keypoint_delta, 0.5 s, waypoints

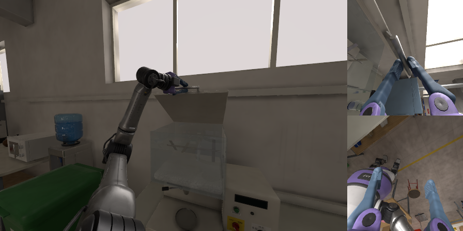R 445 87 -172, 0 100 0, 42 0 -91, 100. L 54 -92 583, 71 6 70, 2 -100 7, 11. Camera 1470, 0 8 100, 100 0 0

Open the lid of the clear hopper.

R500500500 L528432569493456497497433508
